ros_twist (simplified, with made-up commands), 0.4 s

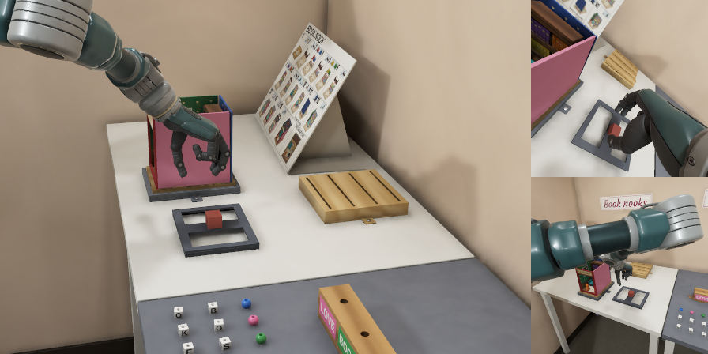R 529 -89 918, 1 1 -100, 99 13 1, 46, tips 15 17 124, 24 77 125, 6 77 125, -10 41 66, -21 39 60. Base. Camera 487 -1380 1462, 12 91 -40, 99 -13 1

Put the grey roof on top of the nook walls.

twist: {linear: {x: 0.056, y: -0.094, z: -0.100}, angular: {x: 0.00, y: 0.04, z: -0.02}}
gripper: {position: 0.046}
thumb: {thumb_x: 0.000, thumb_y: 0.000, thumb_z: 0.000}
index: {index_x: 0.000, index_y: 0.000, index_z: 0.000}
middle: {middle_x: 0.000, middle_y: 0.000, middle_z: 0.000}
ring: {ring_x: 0.000, ring_y: 0.000, ring_z: 0.000}
little: {little_x: 0.000, little_y: 0.000, little_z: 0.000}
cmd_vel: {linear: {x: 0.000, y: 0.000}, angular: {z: 0.000}}
